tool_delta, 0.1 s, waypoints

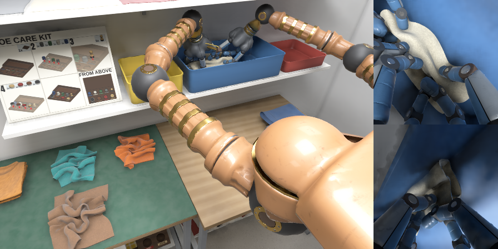R 200 524 1188, -50 82 26, 31 46 -84, 14, tips 0 -11 179, -20 0 142, -1 22 180, -46 0 178. L 73 523 1142, 18 84 52, 30 45 -84, 13, tips 0 22 180, 47 0 179, 0 -11 179, 20 0 142. Base. Camera 920, 0 64 77, 100 -1 0

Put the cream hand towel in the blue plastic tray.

R500500501501500500486t500502500i500500500m501497499r499500500 L500500501501500500496t500498499i500500500m500501499r500500500 B500500500
